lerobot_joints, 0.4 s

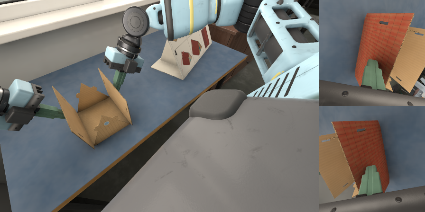R joints -39 124 69 105 120 -56 47, 529 -202 106, 8 54 -84, -13 -83 -54, 0. L joints 116 20 -77 83 102 -73 51, 554 -26 105, -9 -54 -84, -13 -83 54, 0. Torso joints 314. Base. Camera 194 -55 427, 42 -46 -79, -74 -67 0
{"right_j1.pos": -38.7, "right_j2.pos": 123.6, "right_j3.pos": 68.7, "right_j4.pos": 105.2, "right_j5.pos": 120.2, "right_j6.pos": -55.6, "right_j7.pos": 47.1, "right_grip.pos": 0, "left_j1.pos": 116.0, "left_j2.pos": 19.9, "left_j3.pos": -77.1, "left_j4.pos": 82.7, "left_j5.pos": 102.1, "left_j6.pos": -73.4, "left_j7.pos": 51.4, "left_grip.pos": 0, "t1.pos": 313.6, "forward.pos": 0.0, "left.pos": 0.0, "turn_left.pos": 0.0}

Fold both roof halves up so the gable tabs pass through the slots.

{"right_j1.pos": -42.3, "right_j2.pos": 127.1, "right_j3.pos": 69.2, "right_j4.pos": 104.8, "right_j5.pos": 119.1, "right_j6.pos": -50.5, "right_j7.pos": 48.7, "right_grip.pos": 0, "left_j1.pos": 113.7, "left_j2.pos": 16.4, "left_j3.pos": -77.8, "left_j4.pos": 81.3, "left_j5.pos": 100.1, "left_j6.pos": -70.1, "left_j7.pos": 52.3, "left_grip.pos": 0, "t1.pos": 315.6, "forward.pos": 0.1, "left.pos": 0.0, "turn_left.pos": 0.0}
